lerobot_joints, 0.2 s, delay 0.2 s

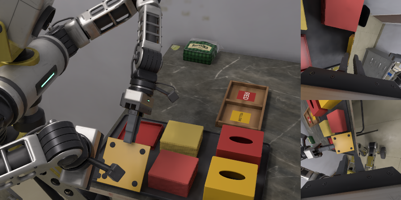R joints 146 82 -127 119 -45 78 39, 332 -233 171, 2 62 -79, -3 -79 -62, 20. L joints 122 29 -116 116 -46 35 -124, 348 -41 106, -8 -62 -78, -9 -77 63, 16. Torso joints 230. Base. Camera 594 -835 756, -20 82 -54, 97 24 1
{"right_j1.pos": 145.7, "right_j2.pos": 81.8, "right_j3.pos": -126.5, "right_j4.pos": 119.3, "right_j5.pos": -45.0, "right_j6.pos": 78.2, "right_j7.pos": 39.3, "right_grip.pos": 18, "left_j1.pos": 121.5, "left_j2.pos": 28.9, "left_j3.pos": -116.1, "left_j4.pos": 115.9, "left_j5.pos": -46.3, "left_j6.pos": 35.5, "left_j7.pos": -124.2, "left_grip.pos": 15, "t1.pos": 230.2, "forward.pos": 0.0, "left.pos": 0.0, "turn_left.pos": 0.0}

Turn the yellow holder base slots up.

{"right_j1.pos": 145.7, "right_j2.pos": 81.8, "right_j3.pos": -126.5, "right_j4.pos": 119.2, "right_j5.pos": -45.0, "right_j6.pos": 78.3, "right_j7.pos": 39.2, "right_grip.pos": 18, "left_j1.pos": 121.2, "left_j2.pos": 27.5, "left_j3.pos": -115.6, "left_j4.pos": 115.3, "left_j5.pos": -46.1, "left_j6.pos": 35.1, "left_j7.pos": -123.7, "left_grip.pos": 4, "t1.pos": 229.8, "forward.pos": 0.0, "left.pos": -0.1, "turn_left.pos": 0.0}
